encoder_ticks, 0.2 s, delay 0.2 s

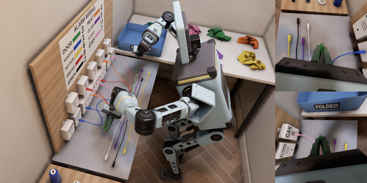R joints 149 37 -114 119 -100 105 -32, 494 -269 974, 30 -57 -76, -93 -34 -11, 11. L joints 136 52 -116 111 65 -102 133, 520 396 891, 17 63 -76, 97 -26 0, 11. Torso joints 354. Base. Camera 248 1186 1975, 11 -72 -69, -97 -22 9
3742,2468,753,3403,914,3242,1678,11,3598,2636,729,3309,2783,893,3557,11,354,0,0,2048

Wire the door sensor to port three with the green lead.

3740,2357,820,3415,897,3205,1672,0,3619,2711,716,3330,2696,995,3371,0,353,0,0,2048
